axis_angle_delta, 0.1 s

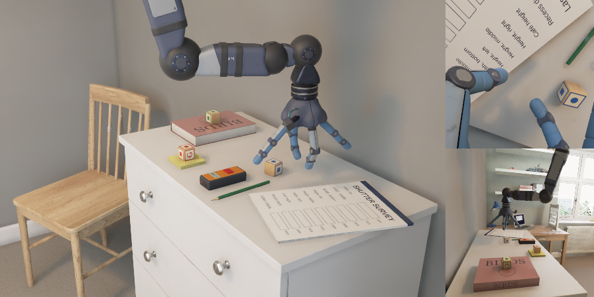R 355 -2 79, 4 0 -100, -21 98 -1, 44, tips 0 -30 147, 114 0 130, 0 29 146, -115 0 129. Base. Camera 69 -1095 556, 8 92 -38, 100 -9 0

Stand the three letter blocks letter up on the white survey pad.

position: -1.9 2.8 0.1; rotation: 0.01 0.11 0.99 9.1; gripper: 4.9; thumb: 0.0 -0.3 0.0; index: 0.0 0.0 0.0; middle: 0.0 0.2 0.0; ring: 0.0 0.0 0.0
base: 0.0 0.0 0.0
